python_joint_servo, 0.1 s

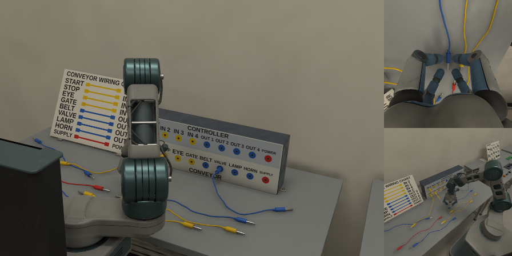R joints 68 -99 26 106 0 47 -105, 453 42 869, 0 0 -100, -71 70 0, 34, tips 0 -26 158, 26 0 158, 0 26 158, -26 0 157. Torso joints 565. Base. Camera -749 -604 1625, 86 33 -38, 37 -93 5
arm.servo_j([1.184, -1.719, 0.454, 1.857, 0.001, 0.828, -1.831])
arm.gripper.move(0.034)
arm.move_thumb(0.000, -0.026, 0.158)
arm.move_index(0.026, 0.000, 0.158)
arm.move_middle(0.000, 0.026, 0.158)
arm.move_ring(-0.026, 0.000, 0.157)
torso.move(0.565)
base.move(0.000, 0.000, 0.000)

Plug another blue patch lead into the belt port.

arm.servo_j([1.209, -1.706, 0.510, 1.896, 0.001, 0.734, -1.860])
arm.move_thumb(0.000, -0.027, 0.158)
arm.move_index(0.027, 0.000, 0.157)
arm.move_middle(0.000, 0.027, 0.157)
